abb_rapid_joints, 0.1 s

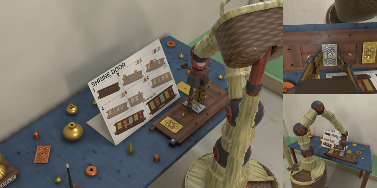R joints 49 -6 41 103 1 45 143, 321 -322 46, -3 5 -100, 21 98 5, 55. Torso joints 94. Base. Camera -198 1003 1422, 38 -62 -69, -85 -52 1
MoveAbsJ [48.6,-5.7,41.0,103.0,1.3,44.8,142.6], vmax, fine, tool0;
g_MoveTo 54.9;
Set_torso [93.5];
Set_base [0.0,0.0,0.0];

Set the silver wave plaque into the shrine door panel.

MoveAbsJ [48.7,-5.3,41.1,102.7,1.3,44.7,142.5], vmax, fine, tool0;
g_MoveTo 45.3;
